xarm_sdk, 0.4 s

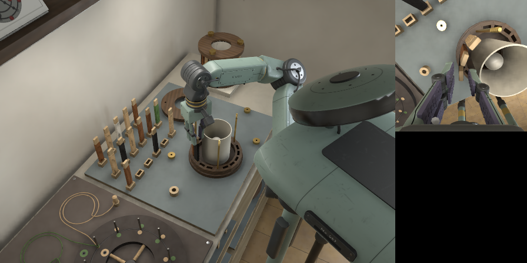R 525 109 1041, 0 0 -100, -9 -100 0, 24. Base. Camera -141 603 1916, 56 -42 -72, -60 -80 0
arm.set_servo_cartesian([525.2, 108.7, 1040.7, -180.0, -0.1, -4.9])
arm.set_gripper_position(170)
base.move(0.0, 0.0, 0.0)

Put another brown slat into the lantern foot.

arm.set_servo_cartesian([535.3, 144.3, 1080.1, -179.9, -0.2, -12.3])
base.move(-0.1, -0.2, 0.0)
